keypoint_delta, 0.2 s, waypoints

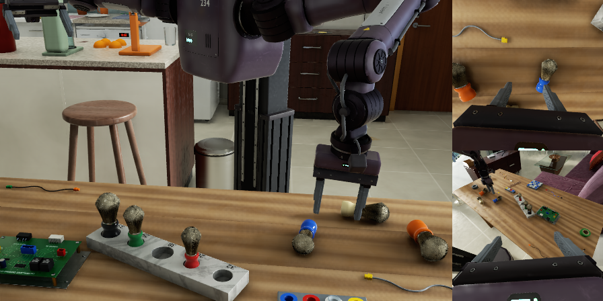R -427 136 1099, 44 62 -65, -82 -2 -58, 110. L 213 420 763, -5 99 9, -98 -7 20, 65. Base. Camera 504, 0 37 93, 100 -1 0

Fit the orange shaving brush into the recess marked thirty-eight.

R500500500 L548500483505500515507497524 B500500500
